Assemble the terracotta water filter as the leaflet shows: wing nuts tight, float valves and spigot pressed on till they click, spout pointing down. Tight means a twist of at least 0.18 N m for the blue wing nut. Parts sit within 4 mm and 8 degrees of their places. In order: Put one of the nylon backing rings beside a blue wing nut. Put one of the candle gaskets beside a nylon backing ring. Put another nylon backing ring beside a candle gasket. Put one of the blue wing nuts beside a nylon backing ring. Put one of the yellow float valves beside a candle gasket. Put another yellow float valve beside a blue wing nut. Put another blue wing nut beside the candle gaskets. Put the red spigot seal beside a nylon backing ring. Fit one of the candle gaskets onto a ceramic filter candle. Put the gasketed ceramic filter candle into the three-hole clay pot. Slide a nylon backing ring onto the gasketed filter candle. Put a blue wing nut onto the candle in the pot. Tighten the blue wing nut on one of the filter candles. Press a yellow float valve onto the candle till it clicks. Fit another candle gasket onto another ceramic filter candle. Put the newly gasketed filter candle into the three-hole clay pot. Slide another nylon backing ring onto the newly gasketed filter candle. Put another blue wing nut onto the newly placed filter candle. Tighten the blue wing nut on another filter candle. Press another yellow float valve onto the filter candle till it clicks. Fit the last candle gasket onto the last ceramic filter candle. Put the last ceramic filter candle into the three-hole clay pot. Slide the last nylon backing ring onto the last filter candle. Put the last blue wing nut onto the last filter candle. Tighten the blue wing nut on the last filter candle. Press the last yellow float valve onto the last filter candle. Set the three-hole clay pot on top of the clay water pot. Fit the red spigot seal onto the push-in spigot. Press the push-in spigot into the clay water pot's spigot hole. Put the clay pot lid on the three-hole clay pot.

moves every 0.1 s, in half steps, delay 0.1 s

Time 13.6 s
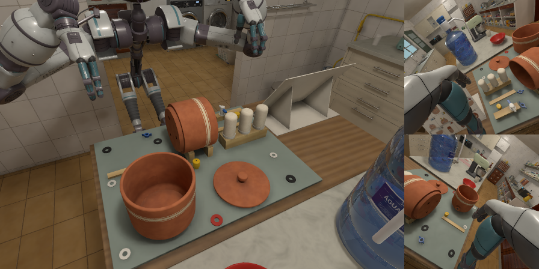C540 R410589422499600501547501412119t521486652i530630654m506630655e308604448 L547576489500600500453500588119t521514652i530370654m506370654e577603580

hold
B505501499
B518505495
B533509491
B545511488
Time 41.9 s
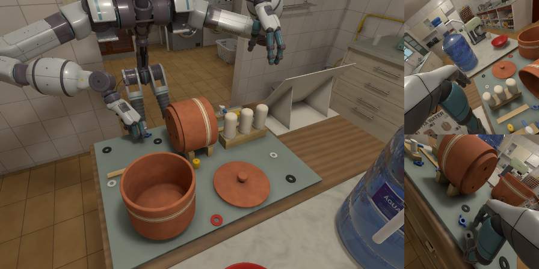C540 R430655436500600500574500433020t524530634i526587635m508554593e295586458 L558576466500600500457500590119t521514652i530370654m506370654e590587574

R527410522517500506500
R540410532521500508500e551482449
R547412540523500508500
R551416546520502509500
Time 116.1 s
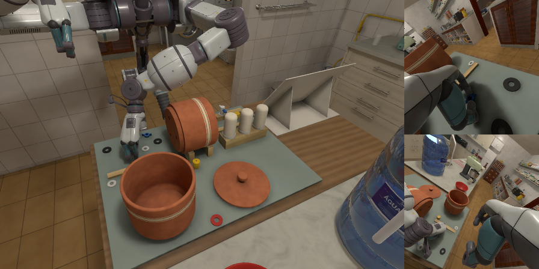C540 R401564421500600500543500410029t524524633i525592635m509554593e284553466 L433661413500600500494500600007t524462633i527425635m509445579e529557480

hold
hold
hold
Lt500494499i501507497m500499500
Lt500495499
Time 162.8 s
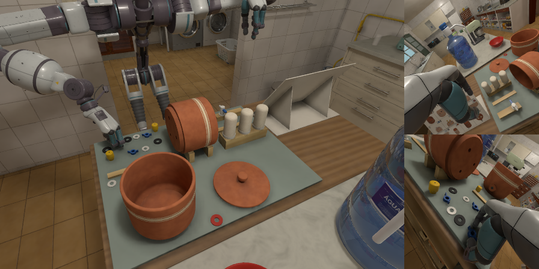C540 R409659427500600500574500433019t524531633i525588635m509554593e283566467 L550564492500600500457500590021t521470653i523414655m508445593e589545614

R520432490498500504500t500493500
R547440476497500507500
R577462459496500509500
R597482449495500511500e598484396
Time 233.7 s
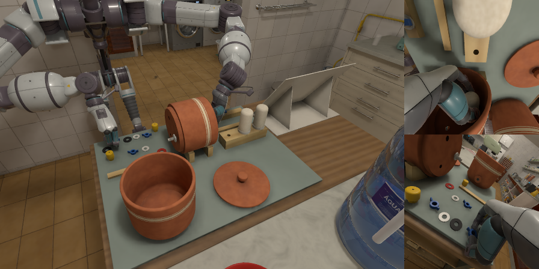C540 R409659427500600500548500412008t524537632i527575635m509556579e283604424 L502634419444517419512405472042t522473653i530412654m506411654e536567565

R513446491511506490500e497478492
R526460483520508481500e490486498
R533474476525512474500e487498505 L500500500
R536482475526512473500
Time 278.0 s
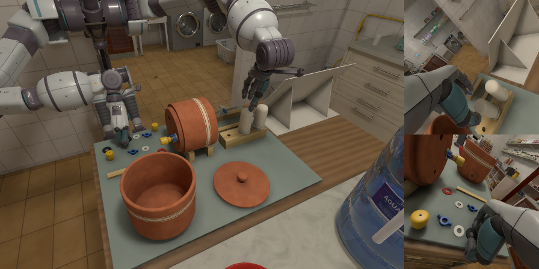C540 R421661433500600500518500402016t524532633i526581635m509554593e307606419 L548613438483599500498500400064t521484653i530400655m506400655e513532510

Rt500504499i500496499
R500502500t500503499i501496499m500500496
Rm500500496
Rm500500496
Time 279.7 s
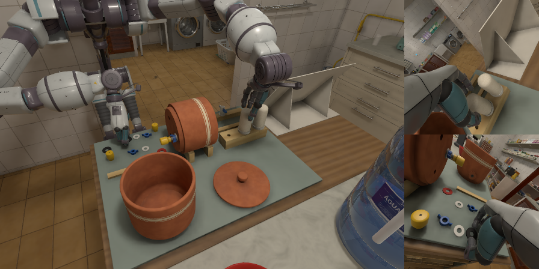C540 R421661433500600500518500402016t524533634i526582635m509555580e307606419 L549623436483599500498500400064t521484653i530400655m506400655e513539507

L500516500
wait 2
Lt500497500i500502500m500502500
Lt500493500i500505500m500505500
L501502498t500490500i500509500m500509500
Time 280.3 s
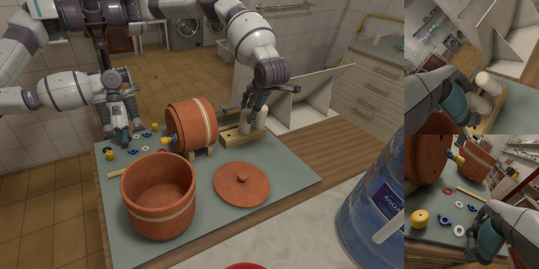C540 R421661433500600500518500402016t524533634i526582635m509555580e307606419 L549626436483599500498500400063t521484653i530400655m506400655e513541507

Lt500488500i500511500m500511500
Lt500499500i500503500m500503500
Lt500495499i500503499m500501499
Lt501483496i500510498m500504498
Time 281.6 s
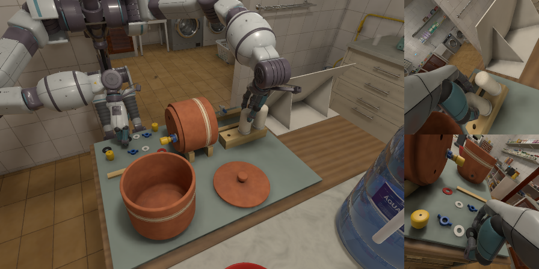C540 R421661433500600500518500402016t524533634i526582635m509555580e307606419 L549626436483599500498500400041t522472653i530412654m506410655e513541507

R502504501e511446481 Lt502473493m500510497
Re513444482 Lt502474493i499516496
Re516444481
Re515446483
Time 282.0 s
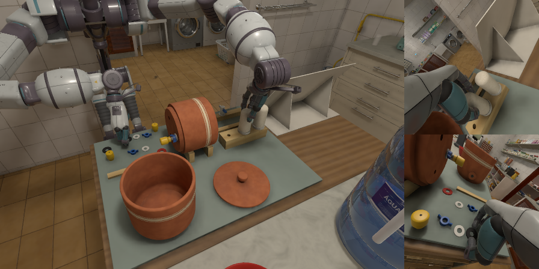C540 R421661433500600500518499402016t524533633i526582635m509555580e309596415 L549626436483599500498500400041t522472653i530412654m505410655e513540506

Lt502475494
Re506482496 Lm501510497
hold
hold
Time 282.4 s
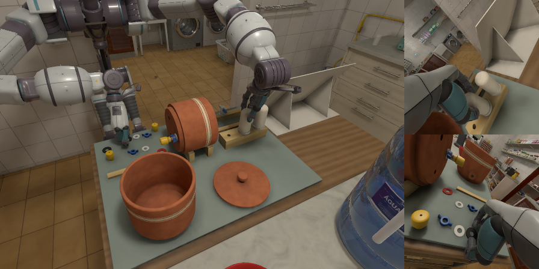C540 R421661433500600500518500402016t524533633i526582635m509555580e311589413 L549626436483599500498500400041t521472653i530412654m505410655e513540506

hold
R500494500 L500478500
R500482500 L500458500
R500460500 L500442500
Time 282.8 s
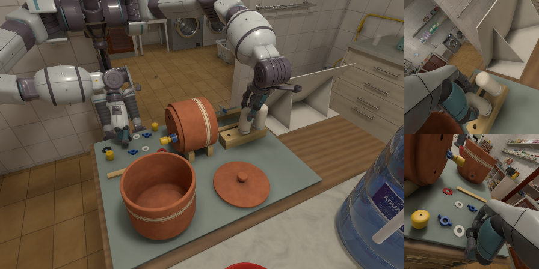C540 R421660433500600500518500402016t524533634i526582636m509555580e311588413 L549624436483599500498500400041t521472653i530412654m505410655e513540506

R502444501501500498500e498472495 L498438504
R513432500507502490500e489470495 L498430504498500504500
R529426498514504480500e481478498 L499426506493502510500
R539430496520506472500e475492501 L499442511485504517500
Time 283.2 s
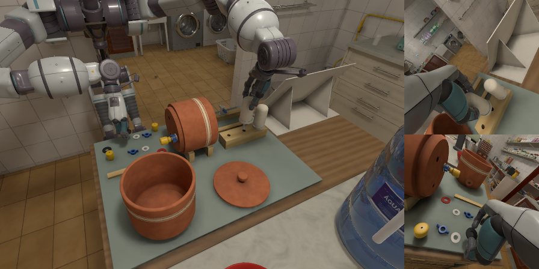C540 R423648433505600503517502402016t524533634i526582636m509555580e310584412 L549610436482598499498499400041t521472653i530412654m505410654e513533509

R544434496523508469500e475496501 L498460513479506526500
R543440498523508469500e477502502 L499472517477508529500
R546440497522506468500e479504503 L499472515477508531500
R544442496522506468500e480508504 L499474517477506531500
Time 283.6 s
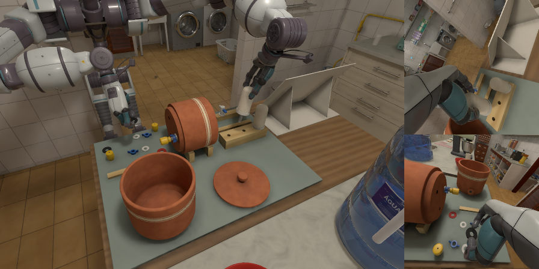C540 R433635433526595517514514402016t524533634i526582636m509555580e306582412 L547602438465593487495484401041t521472653i530412654m505410654e517530518

R544442496522508468500e485510504 L498474514477506531500
R544444496522508468500e487514505 L497474516477508531500
R545444499523506466500e488516506 L495476515476508533500
R545446499523506466500e490520506 L495480515476506533500
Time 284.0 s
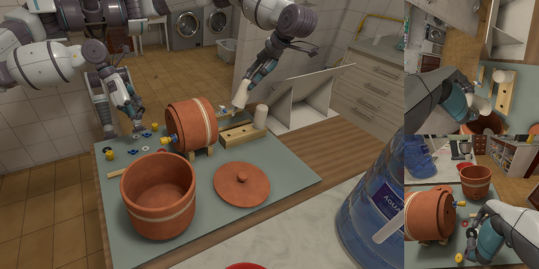C540 R443622433547584529513526404016t524533634i526582636m509555580e304584413 L546596441445580475495467406041t521472653i530412654m505410654e523531528

R545448499523508466500e495524506 L493480514477506531500
R546450497522508468500 L491480514477508531500
R545452499522508468500 L490486513477508531500
R545454499523508466500 L488488512477508531500e515522529
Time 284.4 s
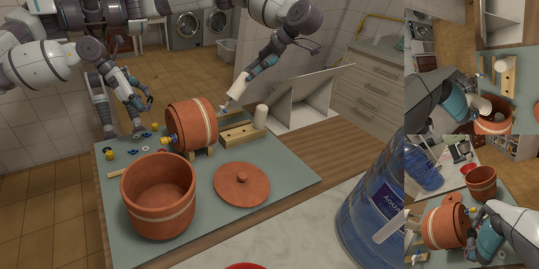C540 R453611433565566538515538409016t524533634i526582636m509555580e303588414 L543591443429561466500451413041t522472653i530412654m505410654e527534536

R545456499523506466500 L483490512477508531500e513520533
R545462499522506468500 L477494511477508531500
R543464498523508469500 L474498512477508534500
R545472499524508467500e514546513 L471506510478510532500
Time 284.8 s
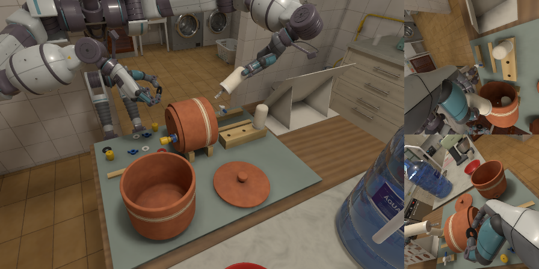C540 R463601433579543543520548415016t524533634i526582636m509555580e305595415 L539588445416539462507438422041t522472653i530412654m505410654e530539543

R545478499524508467500 L467512509478510532500
R546486497523508469500 L461514508478510532500
R545492499523508469500 L460518510478510532500
R548498505522506473500 L459520507478510532500
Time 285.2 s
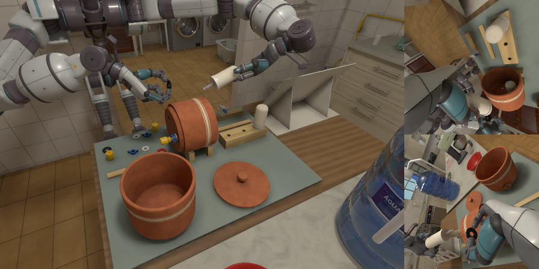C540 R473595433588518544527557422016t524533634i526582636m509555580e309605418 L531589447408513464516429431041t522472653i530412654m505410654e533546547

R549504508517504477500 L463520507480508528500e507534514
R546504511511504485500t501502499i500495498e541540517 L471516506484506524500e505524509
R538504514506504492500e537524511 L480510506490504517500
R522498510e524510505 L488506503
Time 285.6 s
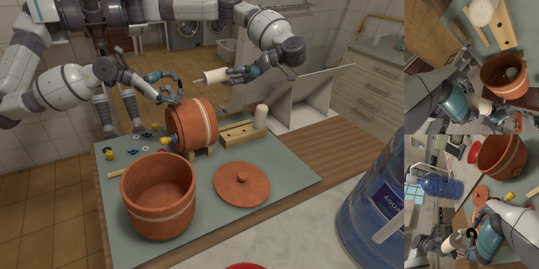C540 R483595435590501543533561428016t524533634i526582635m509555580e316616422 L524592449405492469526425440041t522472653i530412654m505410654e534553550

L495504502498502504500
R500500500
hold
hold
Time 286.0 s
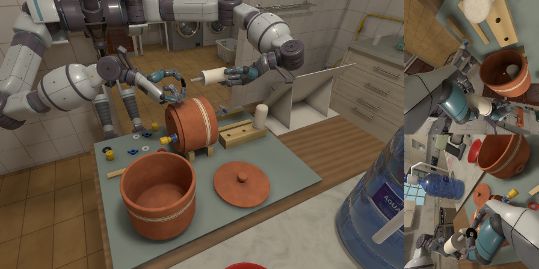C540 R485595436591500542533561428016t525532634i526582635m509555580e320617423 L523592449405489470528424441041t522472653i530412654m505410654e534555550

hold
R502498501
R504498500501500498500
R508496502
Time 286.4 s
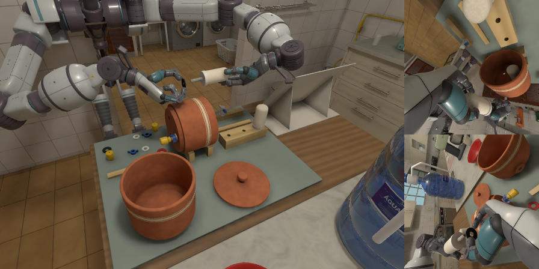C540 R485595436591500542533561428016t525532634i526582635m509555580e320617423 L523592449405489470528424441041t522472653i530412654m505410654e534555550

R510498502502502496500
R510496502
R510498502502502496500
R509494500
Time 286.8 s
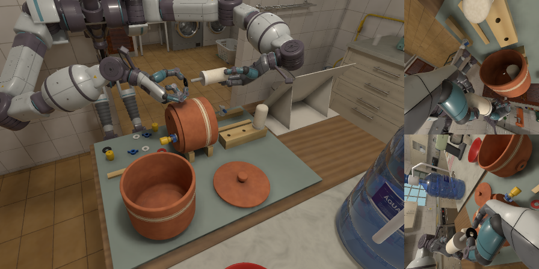C540 R487594436591498541534561428016t525532634i526582635m509555580e322619424 L523592449405489470528424441041t522472653i530412654m505410654e534555550

R508498502502502496500
R510496502
R510498502502502496500
R510496502
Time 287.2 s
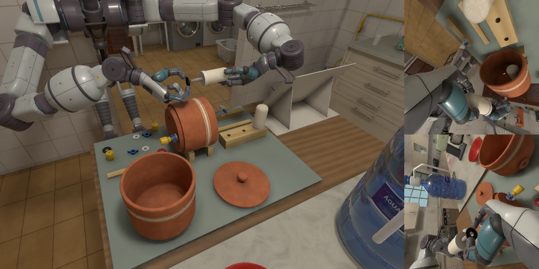C540 R489593436591496540534561429016t525532634i526582635m509555580e324621425 L523592449405489470528424441041t522472653i530412654m505410654e534555550

R507500503
R505498503
R505498503
R507498503
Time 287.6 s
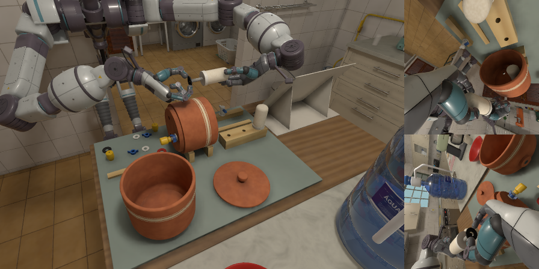C540 R491593437592495540535561429016t525532634i526582635m509555580e326622425 L523592449405489470528424441041t522472653i530412654m505410654e534555550

R507500503
R507500503
R509500504
R511500505
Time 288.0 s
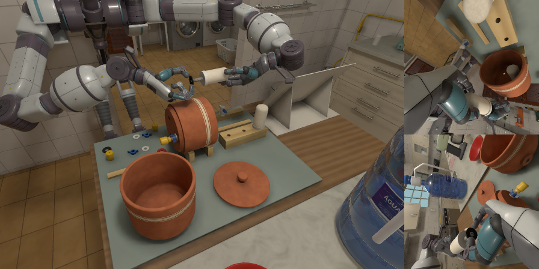C540 R492593438592495540535561429016t525532634i526582635m509555580e327622426 L523592449405489470528424441041t522472653i530412654m505410654e534555550

R511500505
R511500505e510496498
R511498505
R511500505
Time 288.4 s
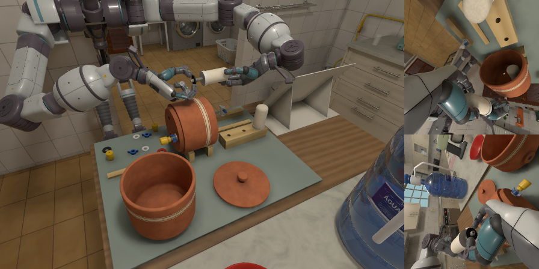C540 R494593439592495540535561429016t525532634i526582635m509555580e330622426 L523592449405489470528424441041t522472653i530412654m505410654e534555550

R511500505
R511500505
R511500505
R509500504
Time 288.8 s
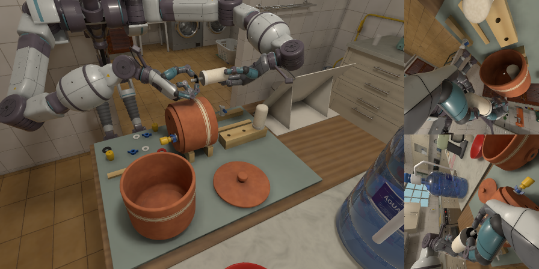C540 R497593440592495540535561429016t525532634i526582635m509555580e332622426 L523592449405489470528424441041t522472653i530412654m505410654e534555550

R505500503
hold
hold
R499500502t499502499i500496499
Rt500501500i500499500
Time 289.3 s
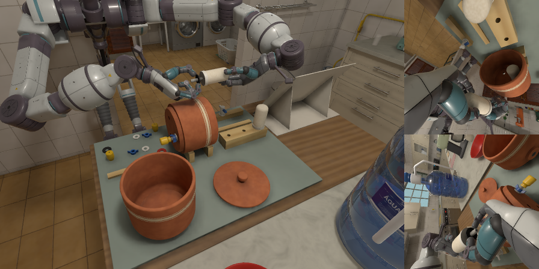C540 R498593440592495540534561429016t525532634i526582635m509555580e334622426 L523592449405489470528424441041t522472653i530412654m505410654e534555550

Rt500499500i500501500
hold
Rt500498500i500502500
Rt500497500i499504500m500499504
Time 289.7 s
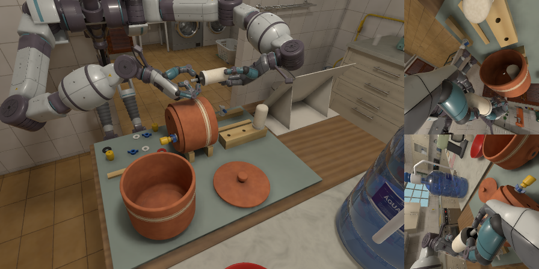C540 R498593440592495540535561429017t525532634i526582635m509555580e334622426 L523592449405489470528424441041t522472653i530412654m505410654e534555550

Rt500494500i499507500m500500507
Rt499496500m500499509
Rm500500507
Rt500500499m500500505
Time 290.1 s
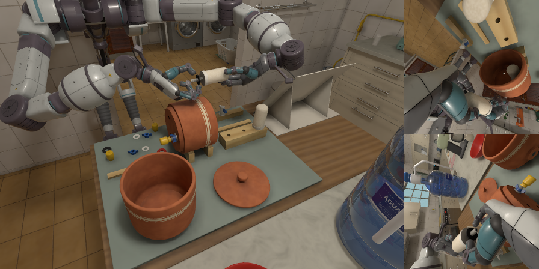C540 R498593440592495540535561429025t524526634i525589636m509554588e334622426 L523592449405489470528424441041t522472653i530412654m505410654e534555550

Rm500500503
Rm500500502
hold
hold
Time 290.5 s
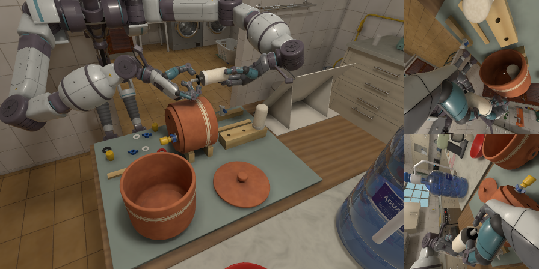C540 R498593440592495540535561429025t524527633i525589636m509554592e334622426 L523592449405489470528424441041t522472653i530412654m505410654e534555550

R498500499 Lt501475494
R484500492
R464500483t499502500i500499499e460490490
R444500473496498505500t500502500i501498499
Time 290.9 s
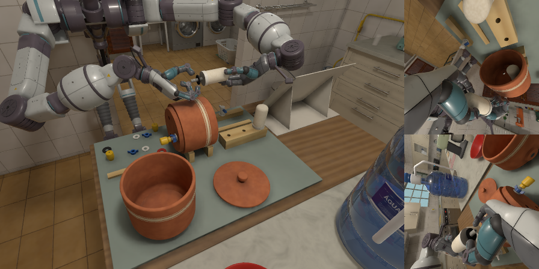C540 R496593439592495540534561429025t524527633i525589636m509554592e333622426 L523592449405489470528424441041t521472653i530412654m505410654e534555550

R434500471489496510500t500501501i500499500 L501498503499498497500
R439500474482494520500t500501500i500498500 L516504514500496491500
R448500480475490526500i500500501e451418463 L534514527500494482500
R455500483473488529500e457412464 L547522536500494476500
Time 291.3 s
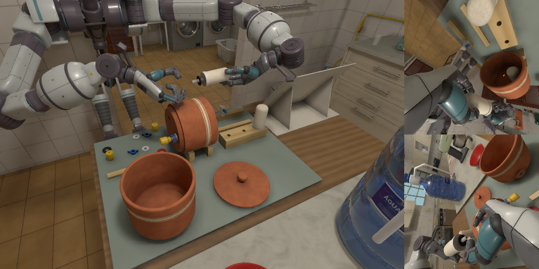C540 R483594434590507542531557424022t524528633i525588635m509554592e320616422 L525593451405493468525423441041t521472653i530412654m505410654e534554552

R458506482473488529500i500501500e463418471 L552528536499494473500
R456514481473490529500t500499500e469430477 L549536528501494474500
R456518481473490529500e472436480 L539544516501496474500
R458522482473488529500e476442484 L514552498501498479500
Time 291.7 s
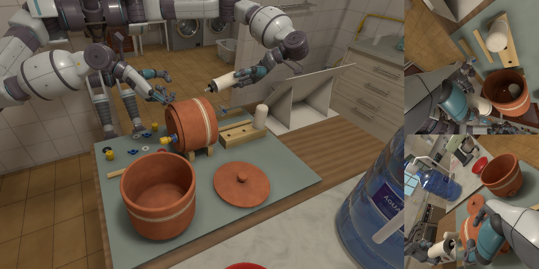C540 R474597430583533545526547416022t524529633i525588635m509554592e313600416 L535600457407510465514420442041t521472653i530412654m505410654e535552559

R460524481473488529500e482446487 L489554481501500483500
R463532485475488530500e487452490 L470554470503500488500
R465538486475488530500 L461550466503502493500
R467540486475488530500 L455540463501504498500
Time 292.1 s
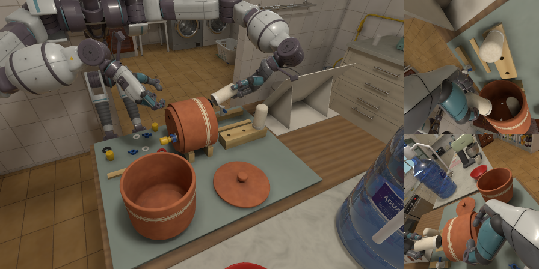C540 R465604427571556543525536410023t524528633i525588635m509554592e308589413 L533612453409520465505420441041t521472653i530412654m505410654e535553558

R468546487475488530500 L449536463501504503500
R472548489475488530500 L446532464500504509500e494512462
R474550490475488530500 L444528465498506513500
R473554492475488530500 L442530468497504521500
